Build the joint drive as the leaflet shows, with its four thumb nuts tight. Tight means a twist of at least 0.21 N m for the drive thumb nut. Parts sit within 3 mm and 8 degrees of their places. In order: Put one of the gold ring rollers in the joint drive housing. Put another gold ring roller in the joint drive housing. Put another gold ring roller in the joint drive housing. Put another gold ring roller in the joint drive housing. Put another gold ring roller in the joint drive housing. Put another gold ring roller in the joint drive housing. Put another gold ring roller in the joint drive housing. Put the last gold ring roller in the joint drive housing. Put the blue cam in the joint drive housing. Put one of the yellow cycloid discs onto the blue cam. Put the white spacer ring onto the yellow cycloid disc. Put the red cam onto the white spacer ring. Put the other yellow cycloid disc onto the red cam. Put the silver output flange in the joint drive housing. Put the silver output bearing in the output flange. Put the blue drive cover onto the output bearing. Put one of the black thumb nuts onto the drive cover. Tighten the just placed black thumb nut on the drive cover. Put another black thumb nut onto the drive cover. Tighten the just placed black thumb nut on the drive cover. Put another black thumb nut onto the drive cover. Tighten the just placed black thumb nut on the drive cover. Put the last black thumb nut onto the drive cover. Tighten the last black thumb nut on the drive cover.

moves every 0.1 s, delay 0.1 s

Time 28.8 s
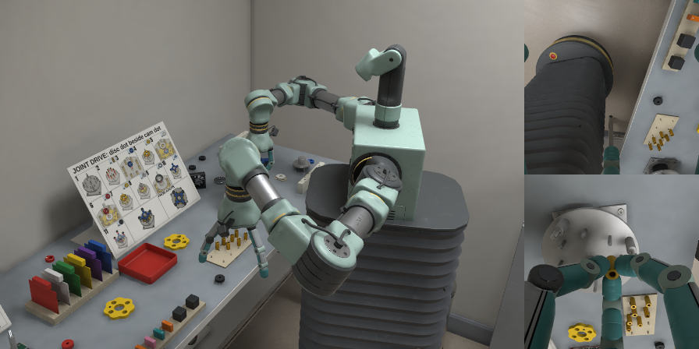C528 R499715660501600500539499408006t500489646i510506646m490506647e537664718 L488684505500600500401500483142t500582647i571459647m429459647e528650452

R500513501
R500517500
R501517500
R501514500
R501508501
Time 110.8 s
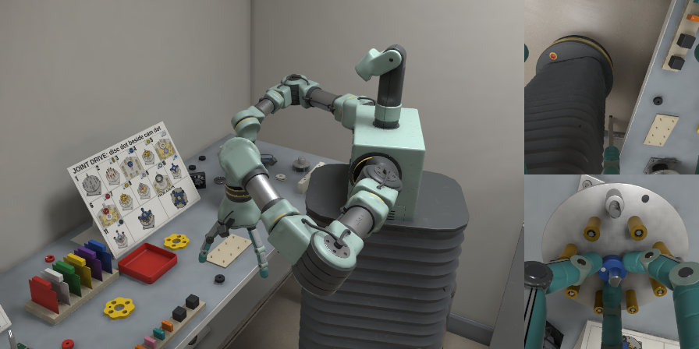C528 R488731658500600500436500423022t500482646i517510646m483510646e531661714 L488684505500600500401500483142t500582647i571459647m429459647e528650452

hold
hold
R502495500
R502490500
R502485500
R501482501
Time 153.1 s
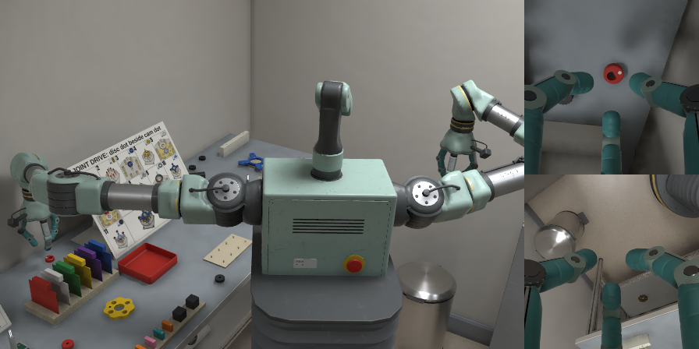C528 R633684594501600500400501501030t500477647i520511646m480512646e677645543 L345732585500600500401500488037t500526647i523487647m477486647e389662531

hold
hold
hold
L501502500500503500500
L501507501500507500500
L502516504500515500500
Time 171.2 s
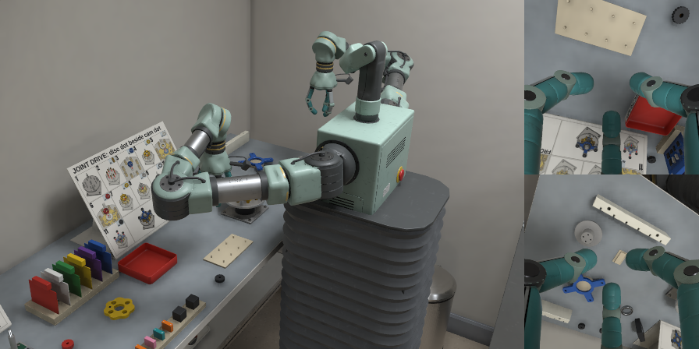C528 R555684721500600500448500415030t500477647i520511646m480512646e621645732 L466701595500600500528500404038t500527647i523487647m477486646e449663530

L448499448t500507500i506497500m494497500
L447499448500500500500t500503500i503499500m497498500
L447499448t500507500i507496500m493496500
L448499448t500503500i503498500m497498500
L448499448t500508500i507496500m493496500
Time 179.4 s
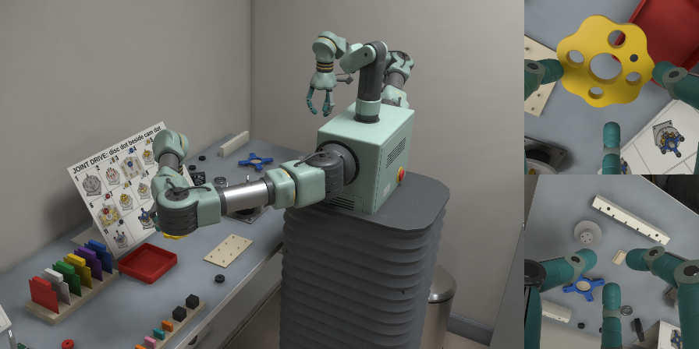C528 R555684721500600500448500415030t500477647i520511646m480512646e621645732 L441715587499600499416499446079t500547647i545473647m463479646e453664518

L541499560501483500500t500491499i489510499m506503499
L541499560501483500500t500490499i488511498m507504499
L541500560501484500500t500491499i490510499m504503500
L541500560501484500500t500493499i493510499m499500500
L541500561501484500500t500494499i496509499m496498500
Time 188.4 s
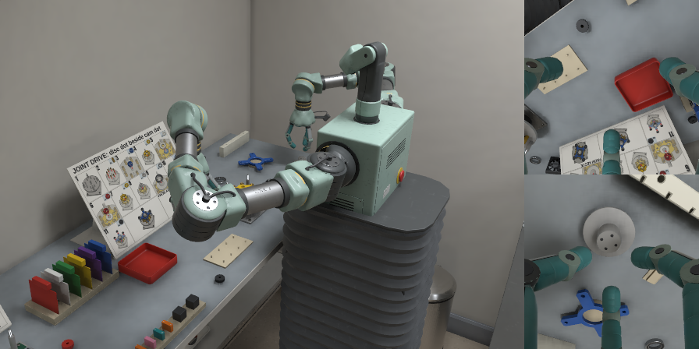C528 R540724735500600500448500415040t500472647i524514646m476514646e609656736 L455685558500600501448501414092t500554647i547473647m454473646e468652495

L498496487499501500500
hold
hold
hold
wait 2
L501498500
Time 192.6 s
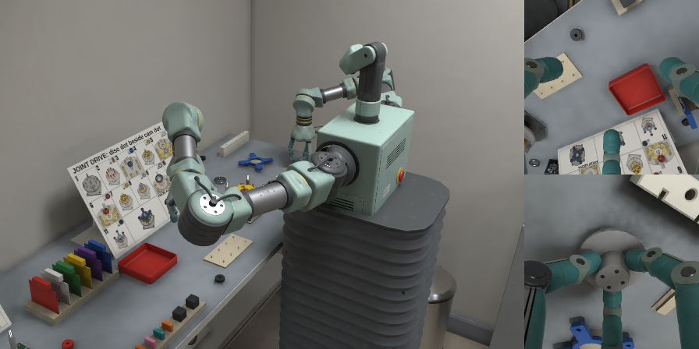C528 R541740736500600500448500415025t500481647i518511646m482511647e609662736 L454684553500600500448500415092t500554647i547473647m454473646e471652491

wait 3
R501492499
R501483499
R500467499
R500453498
R498439495i492496496m508494496
R495433490t500507497i491495496m509493496
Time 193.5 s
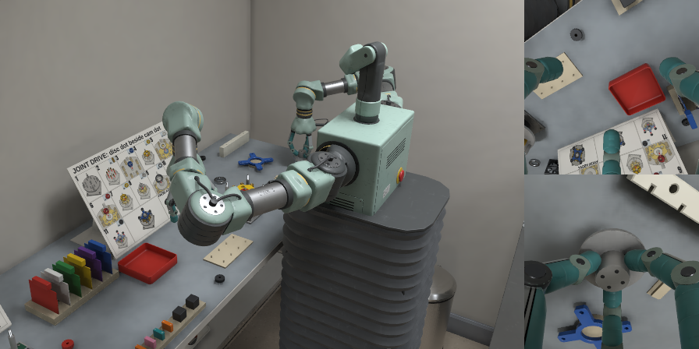C528 R541727736500600500448500415025t500481647i518511646m482511647e611658736 L454684553500600500448500415092t500554647i547473647m454473646e471652491

R488435479t500508497i490495495m510492495
R480443468500501500500t500509496i490494495e475474501
R472461455500502500500
R466477447
R463490441500502500500
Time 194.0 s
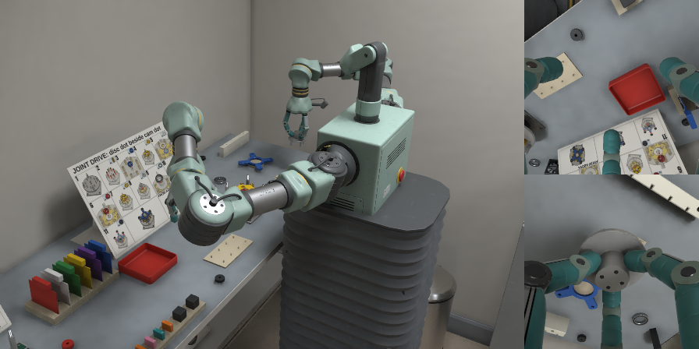C528 R532707723500600500447500415024t500481646i518510646m482510647e602649736 L454684553500600500448500415092t500554647i547473647m454473646e471652491

R461496439500502500500
R461498438500502500500
R461499438499502500500
R461499438499502501500
R461498438499502501500
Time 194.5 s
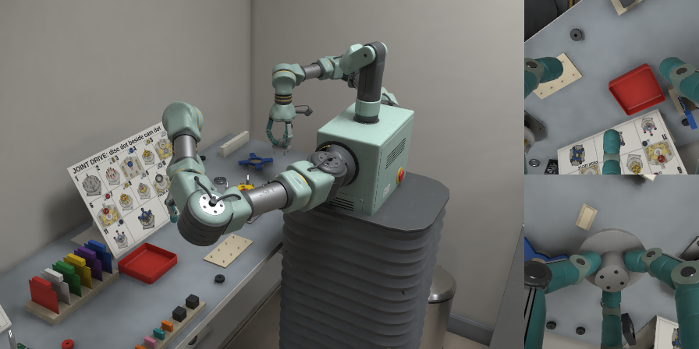C528 R518707702500600501445501417024t500481646i518510646m482510647e582647735 L454684553500600500448500415092t500554647i547473647m454473646e471652491

R460498438500502501500e431497478
R461498438500502500500e431497473
R461498438499503500500e432499468
R462499438e436501465
R462501440499503501500
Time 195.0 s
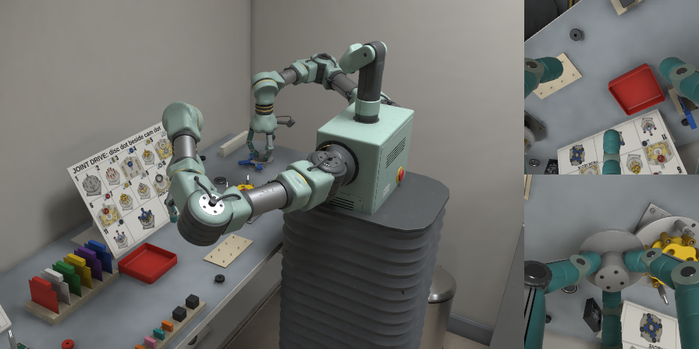C528 R501707677500600501442501419024t500481646i518510646m482510647e554646727 L454684553500600500448500415092t500554647i547473647m454473646e471652491

R464503443
R472512455
R481520469
R491524484
R497522494
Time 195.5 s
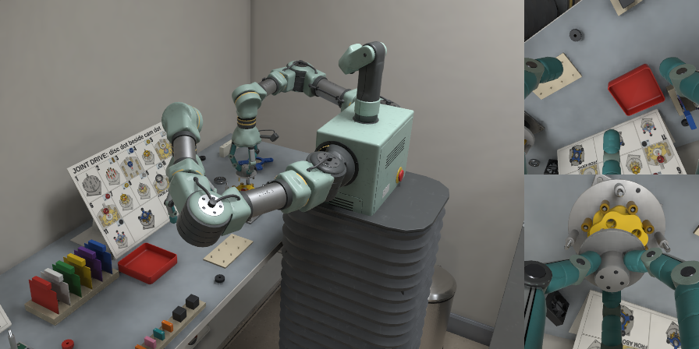C528 R488711658500600500440500420024t500481646i518510646m482510647e534649713 L454684553500600500448500415092t500554647i547473647m454473646e471652491

R500515499
hold
hold
hold
hold
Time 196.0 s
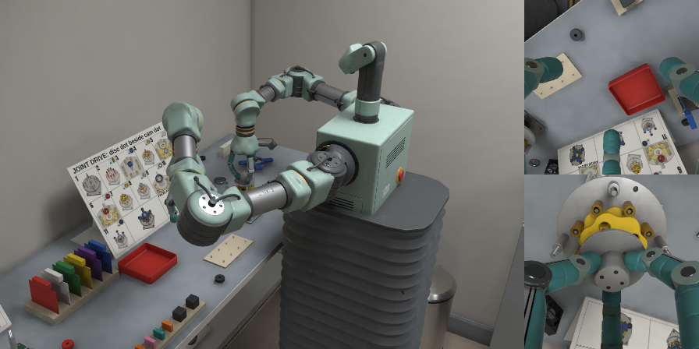C528 R488716657500600500440500420024t500481646i518510646m482510647e532654712 L454684553500600500448500415092t500554647i547473647m454473646e471652491

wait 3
R502498501
hold
hold
R502499500501502500500
R503499500502505501500
R503501500503507501500
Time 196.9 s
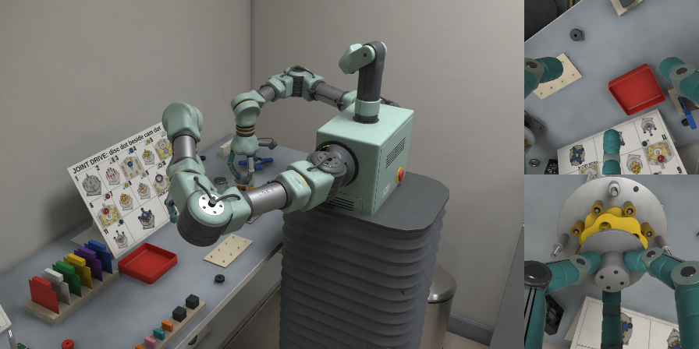C528 R488716658499600501439500421024t500481646i518510646m482510647e532653712 L454684553500600500448500415092t500554647i547473647m454473646e471652491

R503503500
R502505500
R502505501
R502505501
R502505501
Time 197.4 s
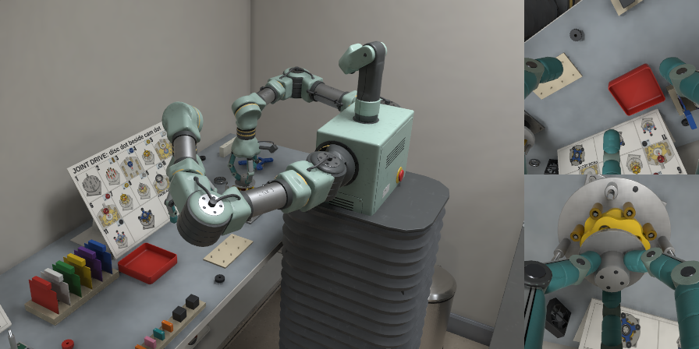C528 R488718658499600503435501424024t500481646i518510646m482510647e531655712 L454684553500600500448500415092t500554647i547473647m454473646e471652491

R502506500i490495495
R501506500
R501506500
R501506500
R501506500
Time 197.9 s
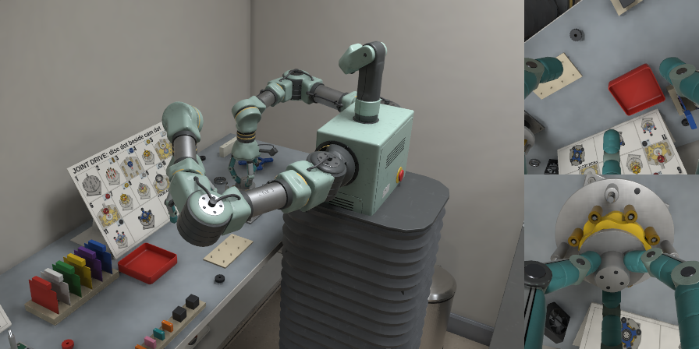C528 R488721658499600503435502424024t500481646i518510646m482510647e531656712 L454684553500600500448500415092t500554647i547473647m454473646e471652491

R501506500
R501504500
hold
hold
hold
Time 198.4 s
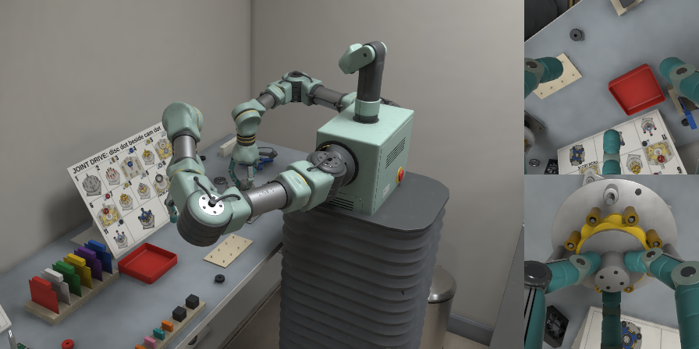C528 R488723658499600503435501424024t500481646i518510646m482510647e531658712 L454684553500600500448500415092t500554647i547473647m454473646e471652491

R502499500t500506498i492497497m508494496
Rt500502499i497499499m503498499
Rt500499500i501500500m499500500
Rt500498500i502501500m498501500
Rt500497500i503501500m497502500
Rt500496500i504502500m497502500
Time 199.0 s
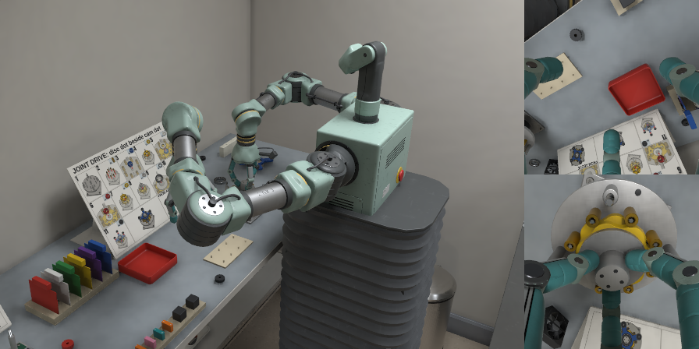C528 R488723657499600503435501424029t500479647i519511646m480511647e531658712 L454684553500600500448500415092t500554647i547473647m454473646e471652491

Rt500495500i504502500m497502500
hold
hold
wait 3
R502498501
R502494501
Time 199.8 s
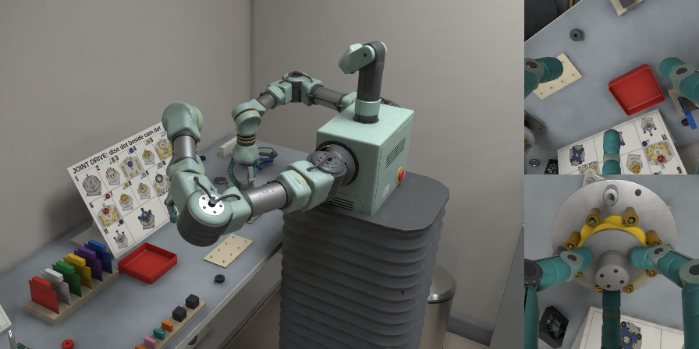C528 R488723657499600503435501424038t500473647i523513646m477513647e531658712 L454684553500600500448500415092t500554647i547473647m454473646e471652491

R502489501
R501486500
R500484501
R498481507
R494479516499500500500t500498500i502501501m498501500
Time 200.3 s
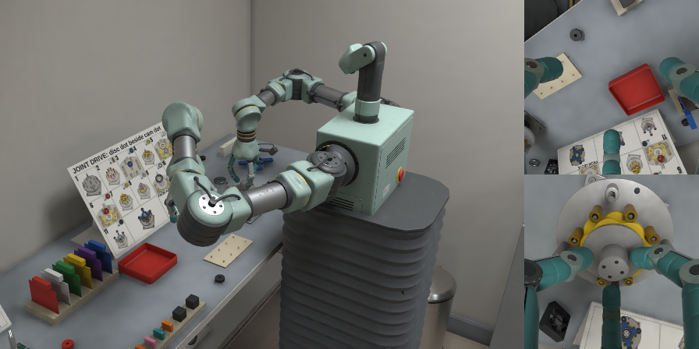C528 R488719658499600503435501424038t500473647i523513646m477513647e531656712 L454684553500600500448500415092t500554647i547473647m454473646e471652491

R487482531
R480487545t500496500i503502501m497502500
R475493556499500500500i502501500
R473496561499500500500t500497500i503501500m498502500
R472498562499500500500m498501500
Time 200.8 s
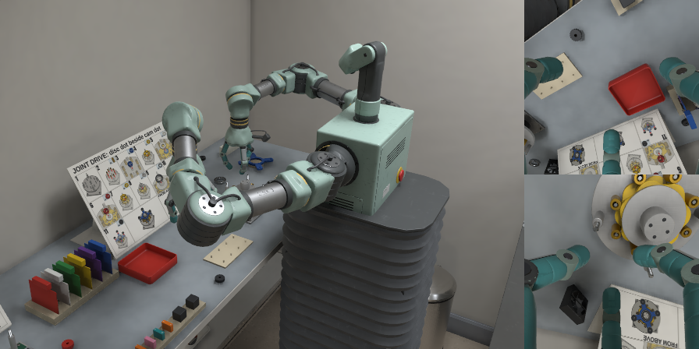C528 R481714672499600501435501424045t500469647i526515647m474515647e536651715 L454684553500600500448500415092t500554647i547473647m454473646e471652491

R472498562499500500500t500497500i503502500m497502500
R473500562
R473502561t500497500i502502500m497501500
R475513557i502501500
R478525551t500498500i502501500m498501500
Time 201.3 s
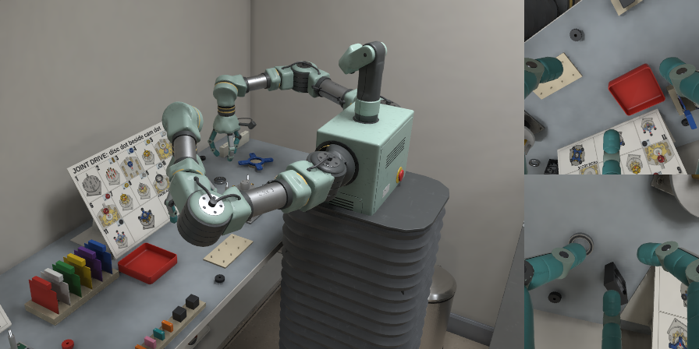C528 R470714697500600500435500424052t500466647i529517647m470517647e538651717 L454684553500600500448500415092t500554647i547473647m454473646e472652491

R484538538
R490543525
R496539513
R499529505
R501516502
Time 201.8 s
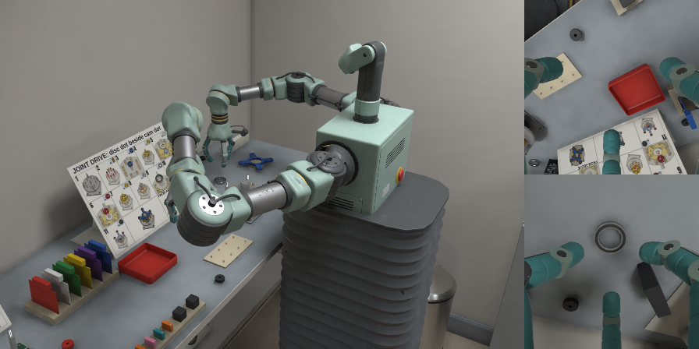C528 R464729710500600500435500424056t500464647i531518647m469518647e535659715 L454684553500600500448500415092t500554647i547473647m454473646e472652491

hold
R502502500500500500500
hold
hold
hold
R501502500
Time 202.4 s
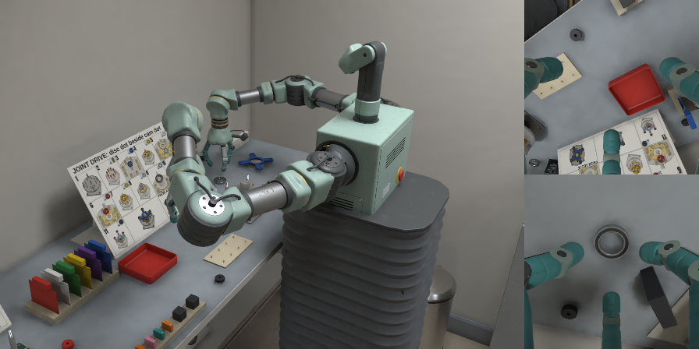C528 R464732710500600500435500424056t500464647i531518647m469518647e534662715 L454684553500600500448500415092t500554647i547473647m454473646e472652491

R501507500
R500518500
R500527500
R500533500
R500535500
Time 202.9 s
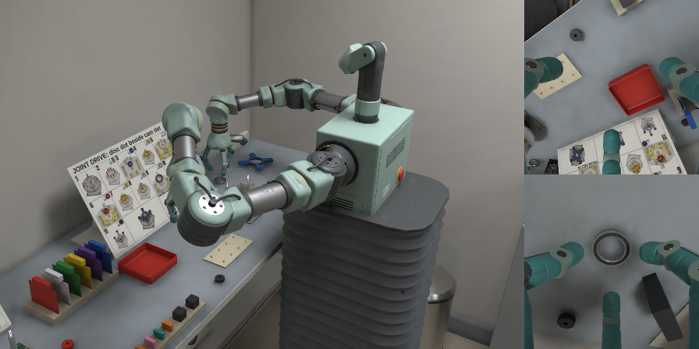C528 R464740710500600500435500424056t500464647i531518647m469518647e533667713 L454684553500600500448500415092t500554647i547473647m454473646e472652491

R501528500
R502521500
R502511500
hold
hold
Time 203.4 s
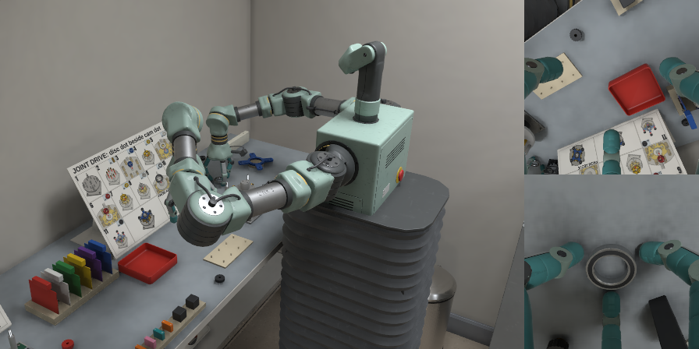C528 R463748710500600500435500424056t500464647i531518647m469518647e533672712 L454684553500600500448500415092t500554647i547473647m454473646e472652491

hold
hold
Rt500506500i495498500m505497500
hold
Rt500506500
Rt500506500i495498500m505497500
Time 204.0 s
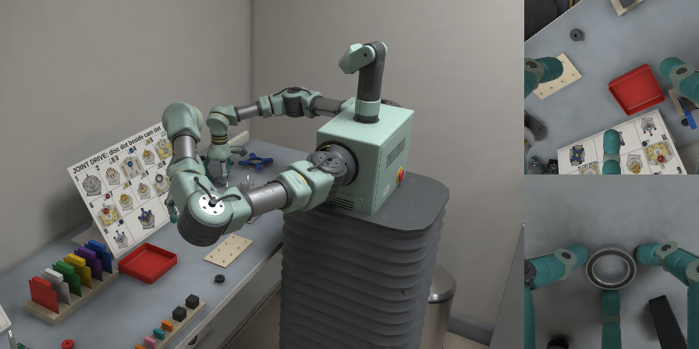C528 R463748710500600500435500424048t500469647i528516647m472516647e532672712 L454684553500600500448500415092t500554647i547473647m454473646e471652491

Rt500506500i496497500m505497500
Rt500503500i496497500m505497500
Rt500503499i498498499m503498499
Rt500506497i494496497m507496497
R502501499
R502496499t500506498i494497498
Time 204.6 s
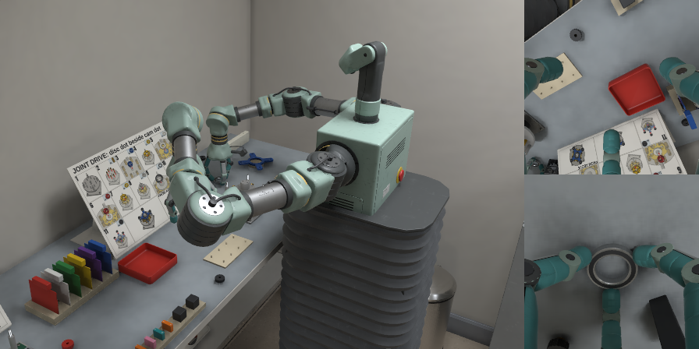C528 R463748710500600500435500424042t500472647i525515646m475514647e532672712 L454684553500600500448500415092t500554647i547473647m454473646e471652491

R502488499500500499500
R502473499
R502458499
R503444497
R505437494
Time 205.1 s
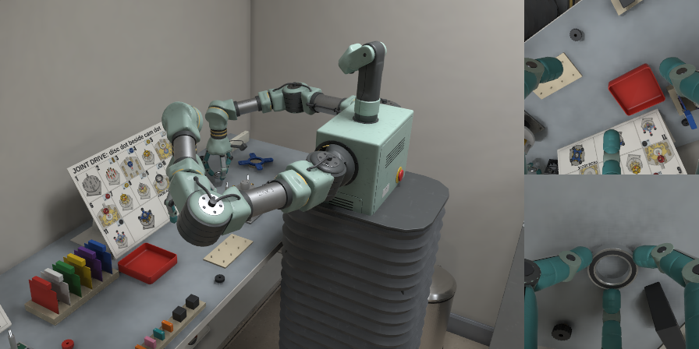C528 R463738709500600500435501424041t500472647i526515646m475514646e533665713 L454684553500600500448500415092t500554647i547473647m454473646e472652491

R508435487
R512439478
R518451466
R524465455
R528480447
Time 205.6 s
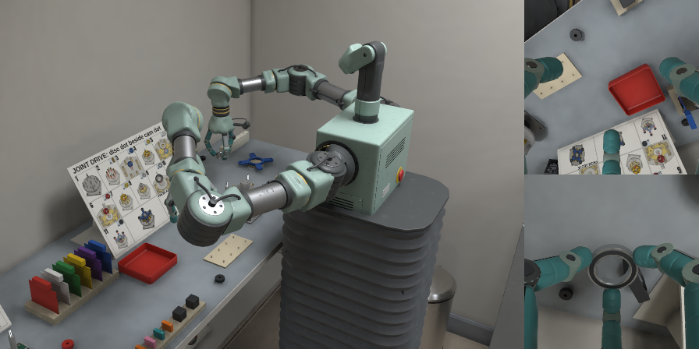C528 R467717702500600501435501424041t500472647i526515646m475514646e536653715 L454684553500600500448500415092t500554647i547473647m454473646e472652491

R530490442499499500500
R531496440
R531499439
R531499439
R530500440
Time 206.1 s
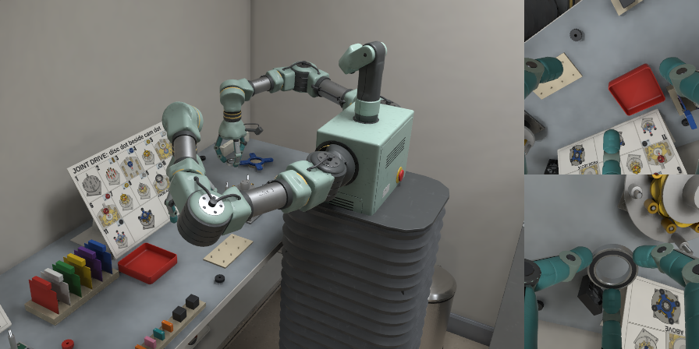C528 R479714676500600500436500423041t500472647i526515646m475514646e537651716 L454684553500600500448500415092t500554647i547473647m454473646e472652491

R528501444
R525503451
R519507465
R512509479
hold
